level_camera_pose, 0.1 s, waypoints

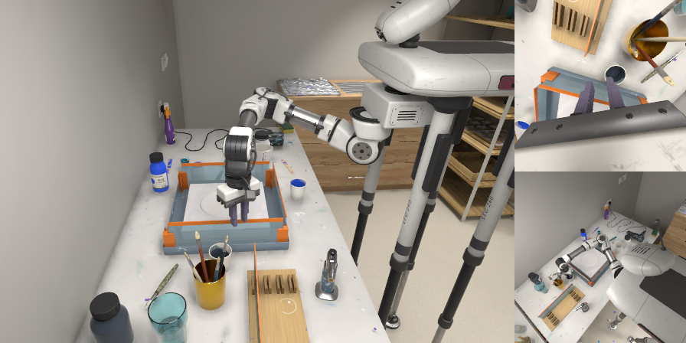R -46 590 759, 0 100 0, -80 0 -59, 24. Base. Camera 797, 1 50 87, 100 -1 0
R489647440500600500420500441024 B500500500

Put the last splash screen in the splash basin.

R491646436500600500411500455024
